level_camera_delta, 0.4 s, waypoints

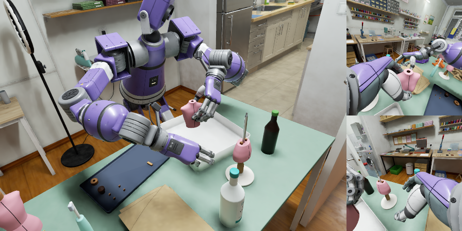R 37 466 489, 40 77 50, 78 0 -63, 69, tips 15 5 124, 24 88 125, 6 89 125, -10 40 66. L 33 397 614, -66 73 -17, -24 1 97, 41, tips 15 -18 124, 20 -74 125, 4 -73 126, -13 -69 121. Base. Camera 661, -5 55 84, 100 9 0

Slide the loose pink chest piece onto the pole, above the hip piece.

R500500500500500500499t499500500r500500500 L628417454498459500485t500489498i501506499m500504499r500501500 B500500500
